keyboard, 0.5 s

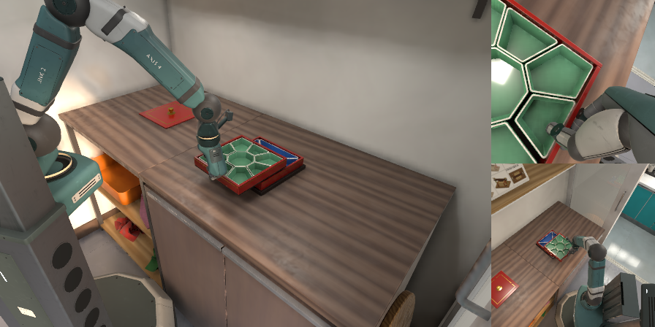R -101 563 784, -33 80 51, 43 60 -67, 0, tips 43 47 118, 21 42 119, 5 40 64. Base. Camera 640, 1 56 83, 100 -1 0

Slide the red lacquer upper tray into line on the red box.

> a2 s2 index 1 17 7
